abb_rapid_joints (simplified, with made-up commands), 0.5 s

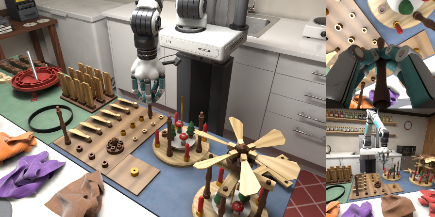R joints -16 22 108 0 48 16, 569 137 1035, 1 0 -100, 100 1 1, 9, tips 0 -11 146, 11 -4 146, 7 11 146, -8 11 146, -12 -4 146. Torso joints 753. Base. Camera 1142 616 1509, -66 -49 -57, -58 81 -2
MoveAbsJ [-15.7,22.5,108.5,-0.5,47.7,15.6], v10, fine, tool0;
g_MoveTo 9.4;
Set_thumb [0.0,-11.1,146.0];
Set_index [11.3,-3.8,146.3];
Set_middle [7.4,11.3,145.9];
Set_ring [-7.6,11.1,146.1];
Set_little [-11.6,-3.8,145.7];
Set_torso [752.5];
Set_base [0.0,0.0,0.0];

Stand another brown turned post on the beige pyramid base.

MoveAbsJ [-28.7,13.6,116.5,-0.9,49.2,23.2], v300, fine, tool0;
g_MoveTo 18.4;
Set_thumb [0.0,12.5,129.4];
Set_index [-20.4,7.1,119.6];
Set_middle [-11.4,-15.5,120.3];
Set_ring [11.4,-15.9,119.3];
Set_little [18.5,7.0,120.7];
